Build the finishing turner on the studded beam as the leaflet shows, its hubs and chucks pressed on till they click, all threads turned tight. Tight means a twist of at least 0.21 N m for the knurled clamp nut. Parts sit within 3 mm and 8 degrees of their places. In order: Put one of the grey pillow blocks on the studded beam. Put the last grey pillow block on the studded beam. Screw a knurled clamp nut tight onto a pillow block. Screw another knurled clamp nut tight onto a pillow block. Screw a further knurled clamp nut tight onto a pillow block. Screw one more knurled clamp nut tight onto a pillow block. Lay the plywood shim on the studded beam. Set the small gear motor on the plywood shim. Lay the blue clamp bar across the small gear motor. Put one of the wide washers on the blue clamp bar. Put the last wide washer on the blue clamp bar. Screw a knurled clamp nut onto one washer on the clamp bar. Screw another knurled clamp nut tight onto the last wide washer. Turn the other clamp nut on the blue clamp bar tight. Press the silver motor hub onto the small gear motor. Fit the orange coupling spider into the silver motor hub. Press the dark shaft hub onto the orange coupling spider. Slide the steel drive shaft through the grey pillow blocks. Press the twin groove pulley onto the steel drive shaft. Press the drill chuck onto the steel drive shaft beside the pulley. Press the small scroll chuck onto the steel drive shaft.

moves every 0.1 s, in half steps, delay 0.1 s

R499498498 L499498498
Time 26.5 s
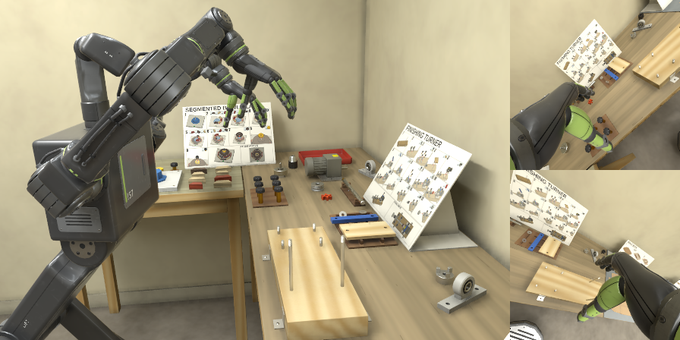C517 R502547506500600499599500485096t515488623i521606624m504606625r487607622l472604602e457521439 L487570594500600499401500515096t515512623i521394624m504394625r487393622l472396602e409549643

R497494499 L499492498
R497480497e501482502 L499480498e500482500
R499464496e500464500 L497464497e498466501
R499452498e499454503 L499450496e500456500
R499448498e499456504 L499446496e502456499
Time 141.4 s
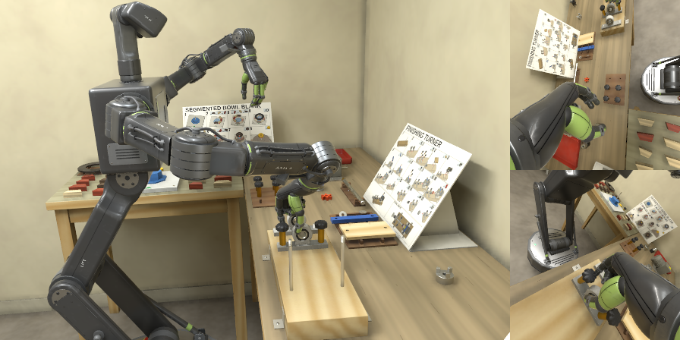C517 R517619510500600501445499583027t515518624i514577625m506544574r490540566l479539560e465560466 L491560661477594525437466570040t515481624i523425626m506426625r490459566l479461560e435535709

R508498491i501494500
R507498489
R504498486i501494500
R504498486
R502498485i501494500
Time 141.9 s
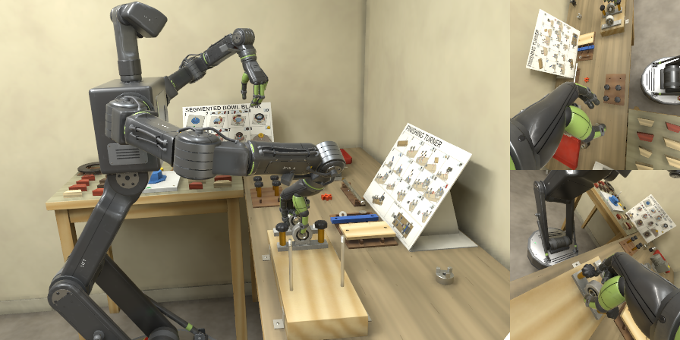C517 R519619509500600501445499584027t515518624i514576625m506544574r490540566l479539560e466560467 L491560661477594525437466570040t515481624i523425626m506426625r490459566l479461560e435535709

R500500485
R499500484
R497500484
R495500485i502495499
R493500483i502497499
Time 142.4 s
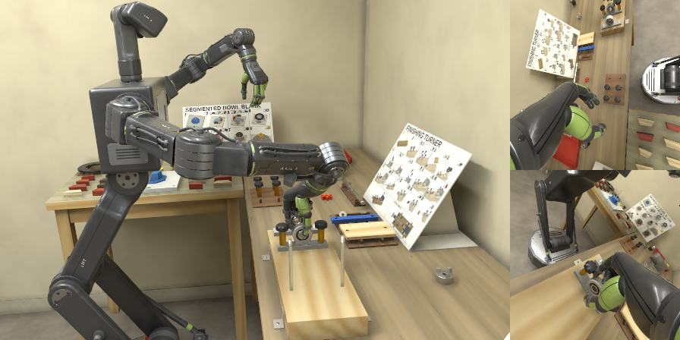C517 R520619506501600501445499584025t515518624i515573625m506544574r490540566l479539560e466560467 L491560661477594525437466570040t515481624i523425626m506426625r490459566l479461560e435535709

R491500484
R489502487i501501500
R488502487i500503501
R488500489i500504501
R487500492i500505501
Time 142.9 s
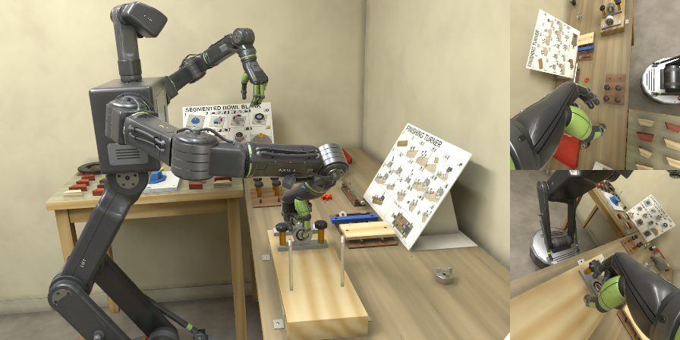C517 R519619502501600501445500584024t515518624i516570625m506544574r490540566l479539560e465560466 L491560661477594525437466570040t515481624i523425626m506426625r490459566l479461560e435535709

R486500494i500505501
R486500496i499506501
R486500496
R485500498i499507500
R484500503i500507500
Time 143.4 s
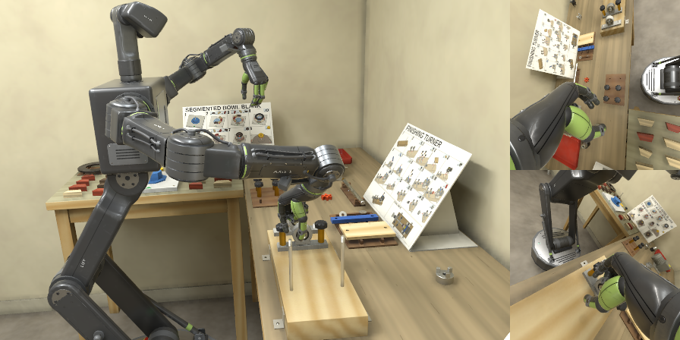C517 R517619500500600501445500584025t515518624i515572626m506544574r490540566l479539560e463560464 L491560660477594525437466570040t515481624i523425626m506426625r490459566l479461560e435535709

R483500505i500508500
R483500505
R483500507i499511501
R487498511
R491496511i499508500
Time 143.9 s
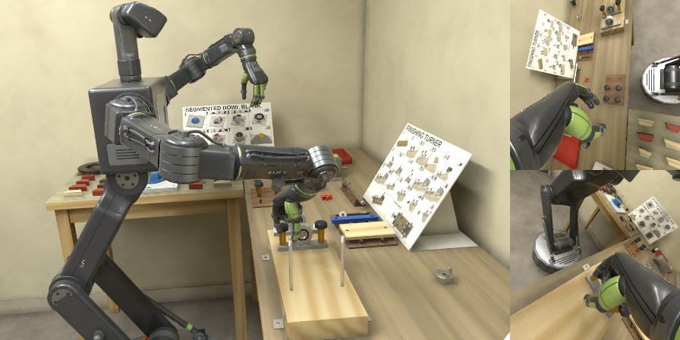C517 R513620501500600501445500583027t515518624i516576626m506544574r490540566l479539560e460560462 L491560660477594525437466570040t515481624i523425626m506426625r490459566l479461560e435535709

R492498513
R492498515
R492496515
R494496514i498504500
R496496514
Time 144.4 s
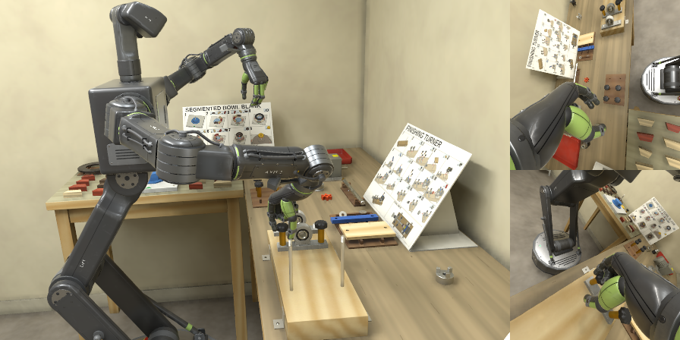C517 R511620503500600501445500583030t515518624i515581626m506544574r490540566l479539560e459560461 L491560660477594525437466570040t515481624i523425626m506426625r490459566l479461560e435535709

R496498514i499499500
R498498513i499498500
R500498513i499498500
R502496512i499497500
R504496511
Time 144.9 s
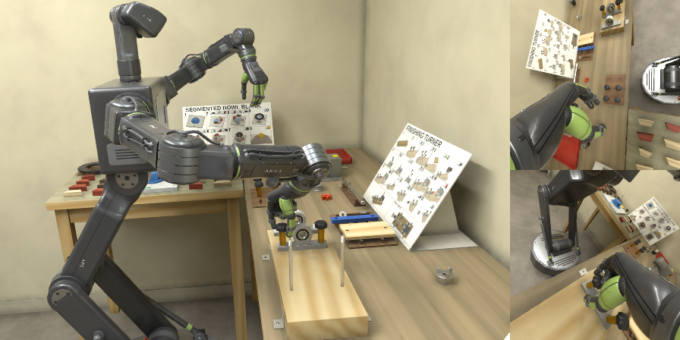C517 R511620507500600501445500583029t515518624i514579626m506544574r490540566l479539560e459560461 L491560661477594525437466570040t515481624i523425626m506426625r490459566l479461560e435535709

R503498510i500496500
R505498509
R507498508i500496499
R509498508
R510498505i499496499
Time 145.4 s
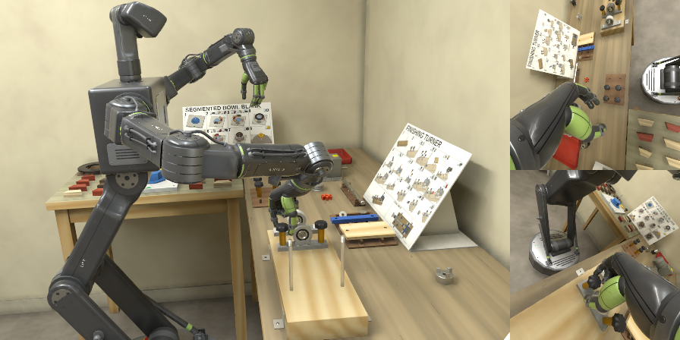C517 R512619509500600501445499583028t515518624i515577625m506544574r490540566l479539560e461560463 L491560661477594525437466570040t515481624i523425626m506426625r490459566l479461560e435535709

R512498505i499495500
R509498501i500495500
Ri501495500
R499498498i501495500
hold
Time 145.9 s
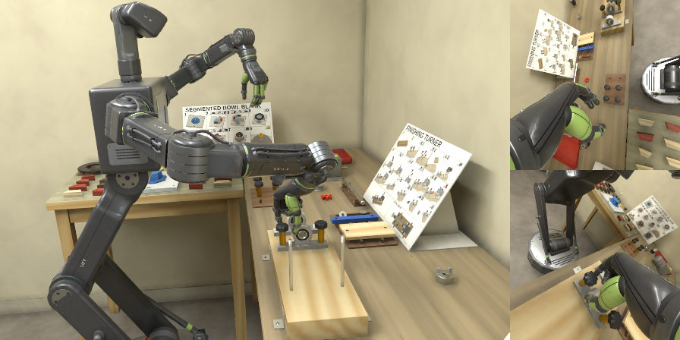C517 R514619510500600501445499583027t515518624i514577625m506544574r490540566l479539560e463561464 L491560661477594525437466570040t515481624i523425626m506426625r490459566l479461560e435535709

Ri501494499
hold
R504500499e503494503
R508500498i500494499e511492507
R511500496i500493499e509498508
R510500493
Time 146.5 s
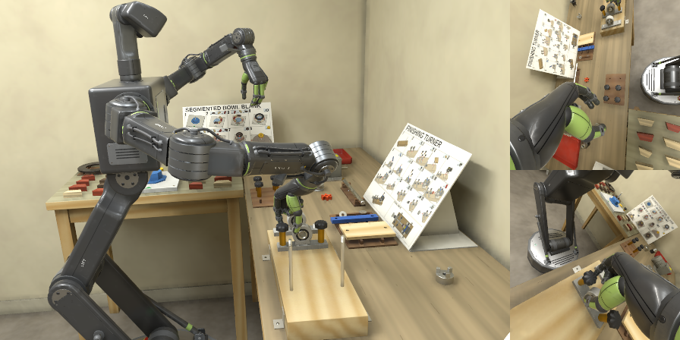C517 R516620510500600501445499583028t515518624i515577625m506544574r490540566l479539560e465560465 L491560661477594525437466570040t515481624i523425626m506426625r490459566l479461560e435535709

R510500491
R507500489i501493500
R505500490
R505500488
R502500487
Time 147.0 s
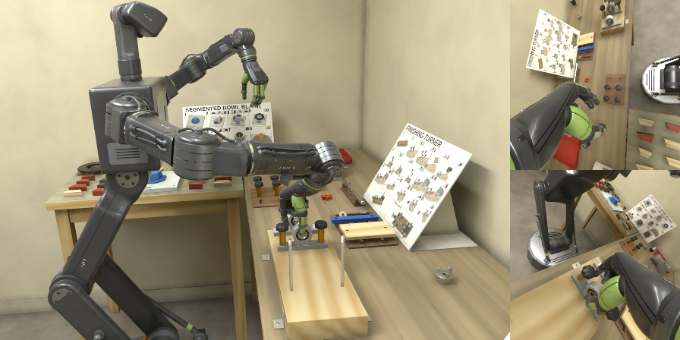C517 R519620509500600501445499583027t515518624i514575625m506544574r490540566l479539560e466560466 L491561661477594525437466570040t515481624i523425626m506426625r490459566l479461560e435535709

R502500485i502493499
R501500483
R498500482i502492499
R496500480
R495502483
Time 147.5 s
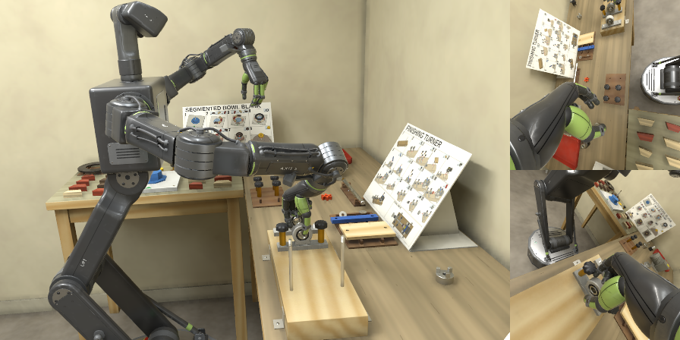C517 R520619507501600501445500584025t515518624i515572625m506544574r490540566l479539560e466560467 L491561661477594525437466570040t515481624i523425626m506426625r490459566l479461560e435535709

R493502485i501498500
R491502484i502498500
R488502483i502499500
R502500506500500500500i501503500
Ri500504501
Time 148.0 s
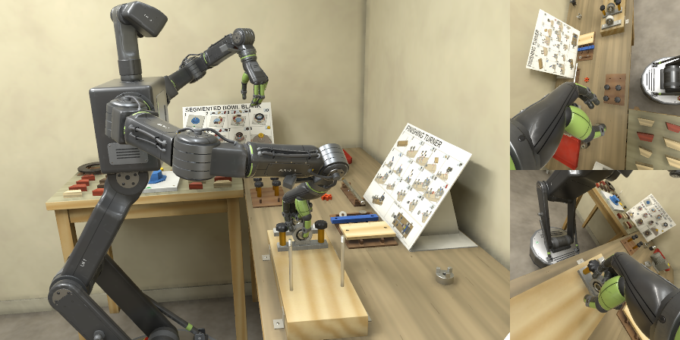C517 R520620503500600501445500584023t515518624i516569625m506544574r490540566l479539560e465560466 L491560661477594525437466570040t515481624i523425626m506426625r490459566l479461560e435535709

R500498508i499506501
Ri499507501
Ri499507501
Ri499508501
R499500498i498509501
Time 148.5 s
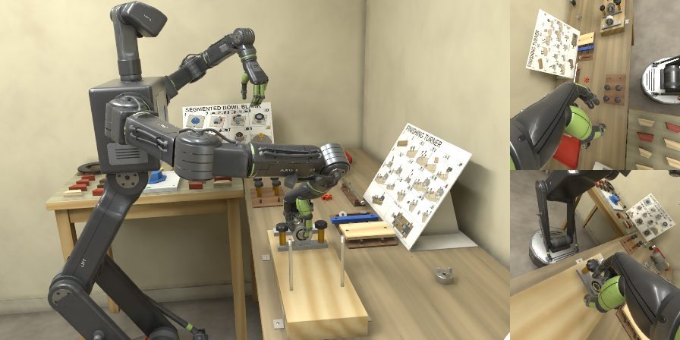C517 R521620504500600501446500584024t515518624i516570625m506544574r490540566l479539560e466560467 L491560660477594525437466570040t515481624i523425626m506426625r490459566l479461560e435535709

R500500494i498510500
R500498506
R496498528i499506500
R488498542
R474498538
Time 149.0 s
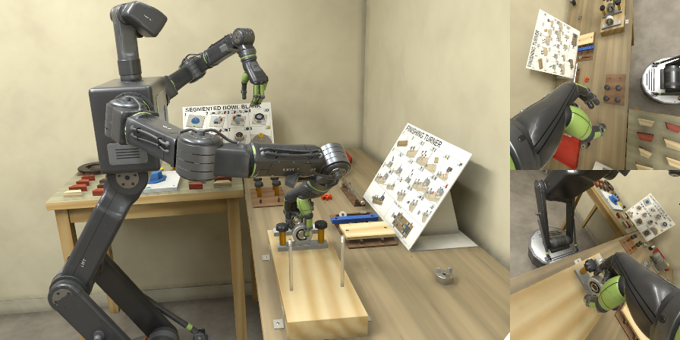C517 R521620507500600501445499584028t515518624i514579626m506544574r490540566l479539560e467561468 L491560660477594525437466570040t515481624i523425626m506426625r490459566l479461560e435535709

R462498525t501502500i501498500
R454500512t501507499i502491499m500500498r500500498l500500499
R461500502t500502500i500495499m500499500r501500500l501500500
R479500500i500499500m500500501l500500501
Rt500503500i500496500m501500500r500501500l500500499
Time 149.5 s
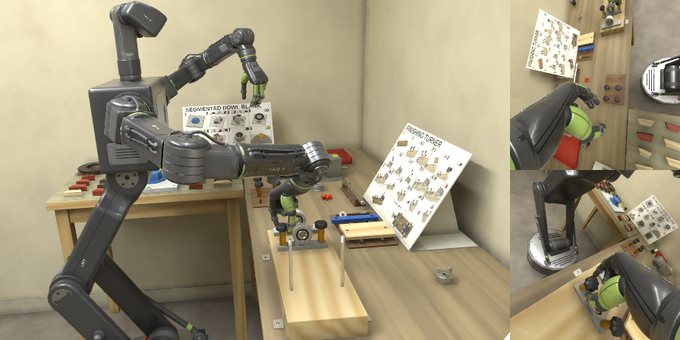C517 R511620512501600501445500584022t515522624i515574625m506543573r490540566l479539559e461561463 L491560661477594525437466570040t515481624i523425626m506426625r490459566l479461560e435535709

Rt500499500i500498500m500500501r499500500l499500500
Rt500503500i500496500m500500499l500500499
Rt500498500i500501500m500500501r500500501l500500501
Rt500503500i500496500
Rt500504500
R497498497500502500500i500496500
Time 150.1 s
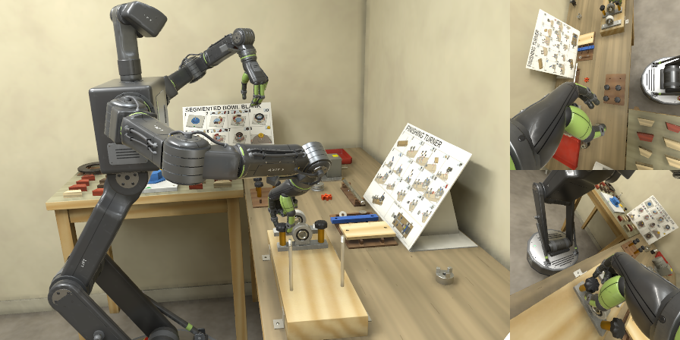C517 R511620512500600501445499584019t515523624i515570625m507543574r490540566l478539560e461561463 L491560661477594525437466570040t515481624i523425626m506426625r490459566l479461560e435535709

R497498499500504500500t500498500i500496500
R498498501500504500500t500503499i500496499
R497498499500504500500t501513497i501487497m500500497r500500497l501500498
R497498499500508500500t502522494i503479493
R497498499500526500500t502521494m500500497r500500497l501501497
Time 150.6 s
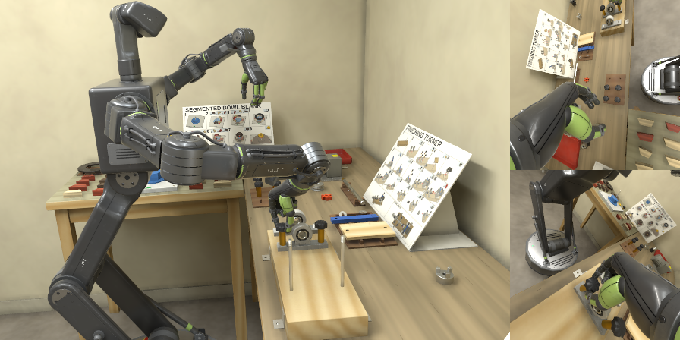C517 R511620512500600501448499585015t515525624i515568625m507543574r490540566l478539559e460561462 L491560661477594525437466570040t515481624i523425626m506426625r490459566l479461560e435535709

R497496499500544500500t502521494i503479493m500500497r500500497e468492479
R497496499499554498500i503479493m500500497r500500497l501500498
R498496501499556498500t505523493i503477492m500500497r500500497l500500498
R500496500502556499500t507524493m500500497r500500497l500500498
R500498500502556499500m500500497l500500498
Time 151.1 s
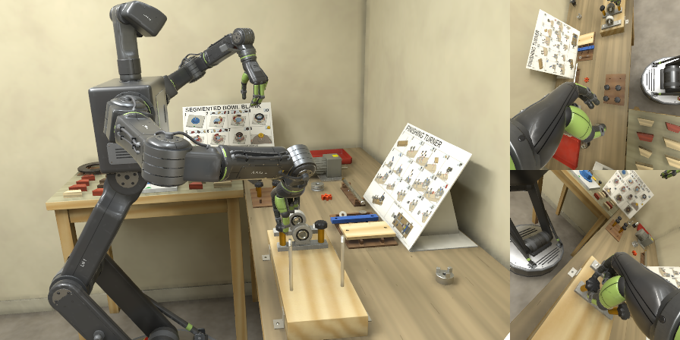C517 R511620512500600501490499599013t510527623i516566625m507544568r490540561l479540555e449559456 L491560661477594525437466570040t515481624i523425626m506426625r490459566l479461560e435535709

R500496500499558498500t510524492m500500497r500501497l500501498
R502496499499554498500
R502496499502542499500t512524492m500501498l500501498
R499496498502528499500
R498498501500498500500t513524492m500501498r500501499
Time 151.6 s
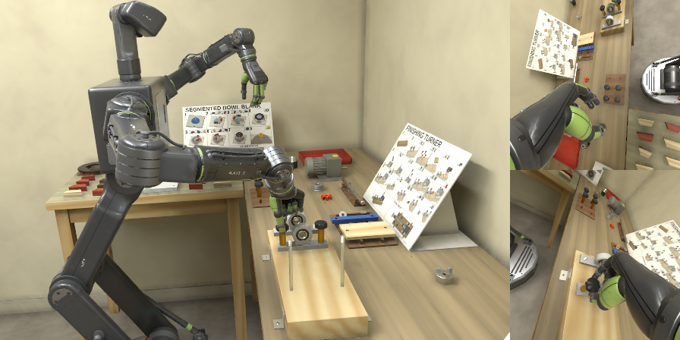C517 R511620512500600502534498594012t508527623i516565625m507544564r490541557l478541552e441557452 L491560661477594525437466570040t515481624i523425626m506426625r490459566l479461560e435535709

hold
Rt515524492l500501499
Rt514525492i503480493r499501499
hold
hold
R498498501500506500500
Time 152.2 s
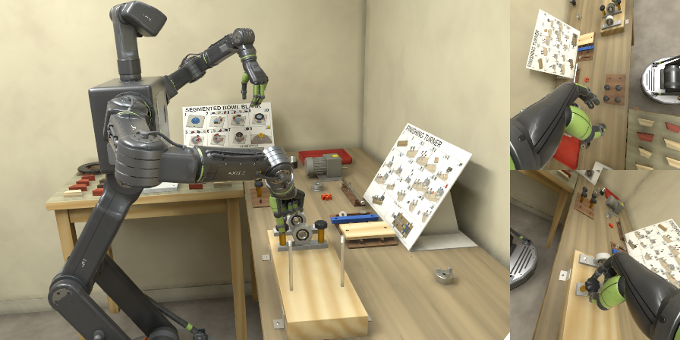C517 R511620512500600502530498595013t510527624i516565625m507545563r490543556l478542551e442557452 L491560661477594525437466570040t515481624i523425626m506426625r490459566l479461560e435535709

R498498501500512500500t515525492
R496498501500510500500
R496498501500506500500
Rt516525491
R498498501
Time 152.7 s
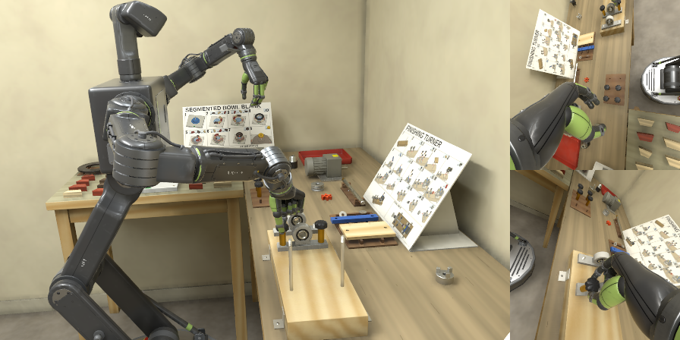C517 R511620512500600502535498593013t510527624i517565625m507545563r490543556l478542551e441557452 L491560661477594525437466570040t515481624i523425626m506426625r490459566l479461560e435535709

Rt514522493i501482494
Rt506509498i500492498
Rt500499500i500501500
Rt500497500i500503500
Rt500496500i500505500
R497494499t503492500i500509500m500499504r500500503l500498503
R497490499t504493501i499506501m500499506r500499504l500499503
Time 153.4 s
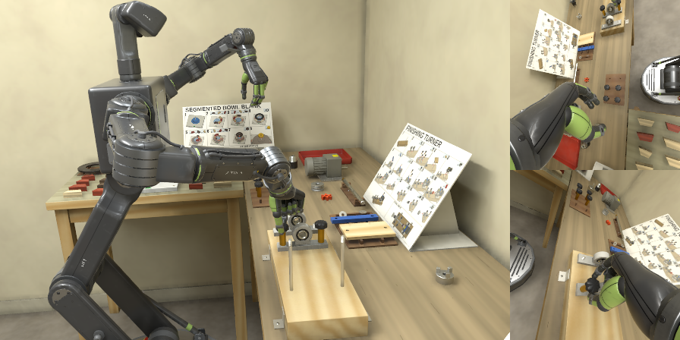C517 R511620512500600502536498593021t510522624i517571625m507544564r490542557l478541551e441557452 L491560661477594525437466570040t515481624i523425626m506426625r490459566l479461560e435535709

R498476501t504496501m499500507r500498507l501498506
R498462501i499501500m499500506l501500503
R498462501t502501500m500500505r500500503l500500503
R497470499r500500502l500500502
R499480498m500500502r500500502
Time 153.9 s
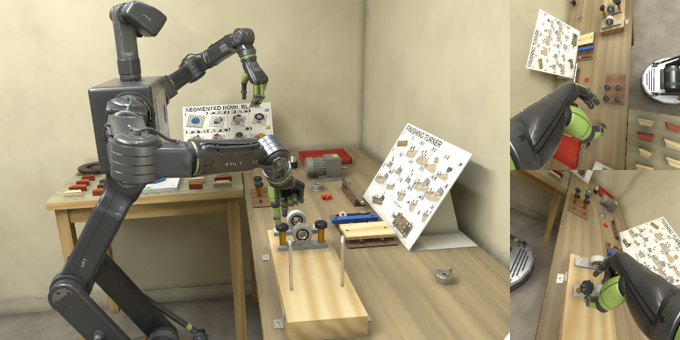C517 R511613512500600502536498593026t514518624i515575625m506544573r490541563l478540557e440556452 L491560661477594525437466570040t515481624i523425626m506426625r490459566l479461560e435535709

hold
R498498501r500500502l501500501
hold
Rt500498500i499502500
R499496511l500499501
R504490526500498500500i500502500
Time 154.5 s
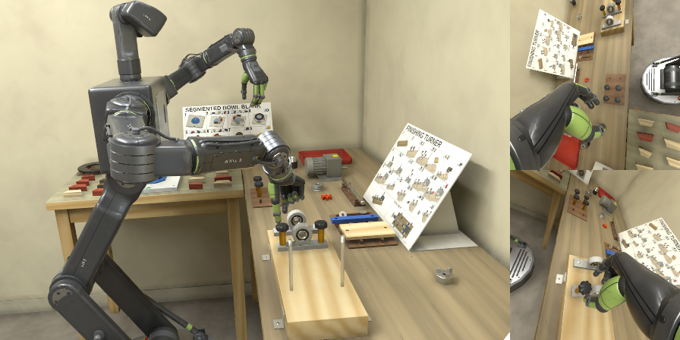C517 R511611512500600502536499593027t515517624i515576625m506544574r490541566l479540559e440555451 L491560661477594525437466570040t515481624i523425626m506426625r490459566l479461560e435535709

R508486552499494498500
R511486574499492498500
R515488588500490500500e561504527
R517490593500490500500e573502538
R515494596500490500500e572504542
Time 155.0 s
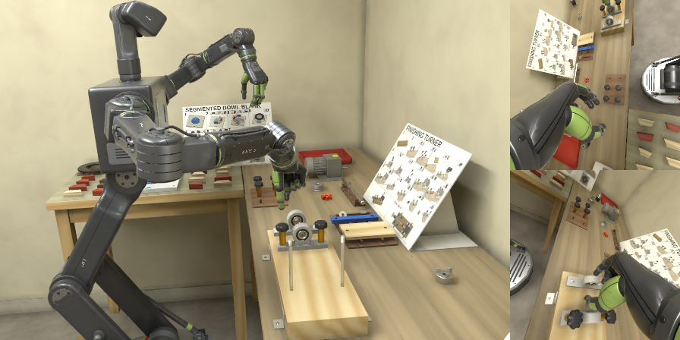C517 R514609530500600501530499595029t515517624i515578625m506544574r490541566l478539560e450557456 L491560661477594525437466570040t515481624i523425626m506426625r490459566l479461560e435535709

R515496596500488500500
R515496594499488498500
R515496594501490497500
R515498594501490497500
R513500596500488500500e565502572
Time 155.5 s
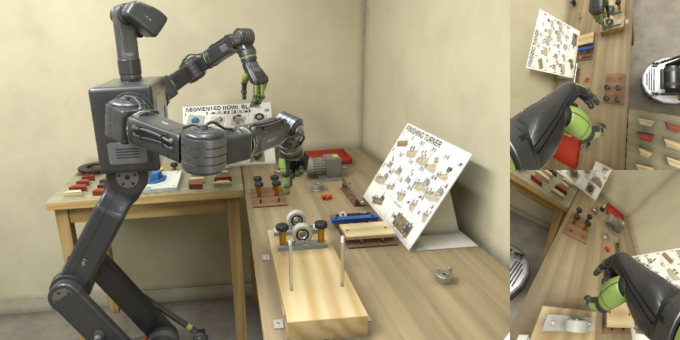C517 R519608556500600501520499598029t515517624i515578625m506544574r490541566l478539560e469558469 L491560661477594525437466570040t515481624i523425626m506426625r490459566l479461560e435535709

R515500596500488500500e559500574
R515500594501488497500e554500577
R514502592501488497500
R514502592502490499500
R514504592500490500500
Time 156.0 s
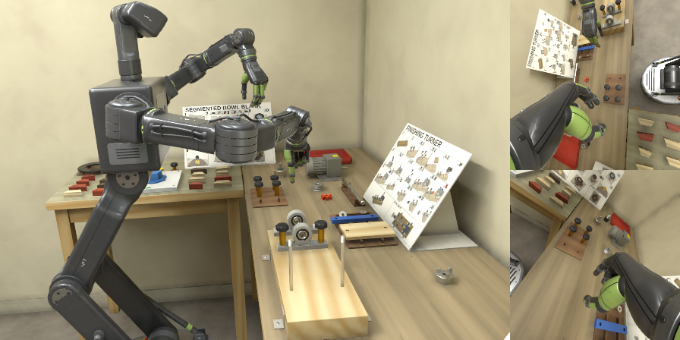C517 R524609585500600501507499600029t515517624i515578625m506544574r490541566l478539560e487560495 L491560661477594525437466570040t515481624i523425626m506426625r490459566l479461560e435535709

R514506592499488498500
R514508592501488497500
R514510590501490497500e518508597
R513514582501492497500e513506596
R512518572501492497500e505512589
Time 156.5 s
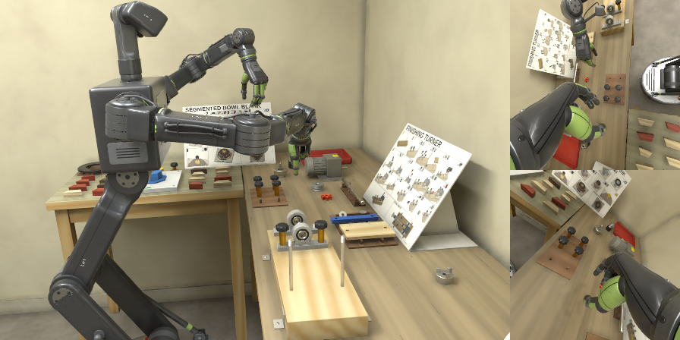C517 R528611609500600501498499600029t515517624i515578625m506544574r490541566l478539560e493562516 L491560661477594525437466570040t515481624i523425626m506426625r490459566l479461560e435535709

R507520550502494499500e500512567
R504514526e500506540
R500508508e500508521
R498500501
hold
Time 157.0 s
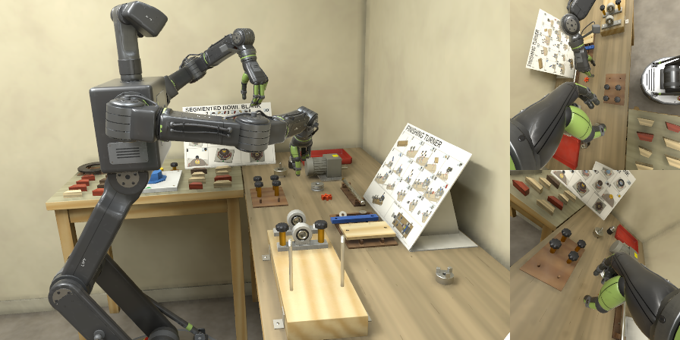C517 R530616619500600501494499600029t515517624i515578625m506544574r490541566l478539560e493564531 L491560661477594525437466570040t515481624i523425626m506426625r490459566l479461560e435535709

hold
hold
hold
R499496496
R498496494
hold
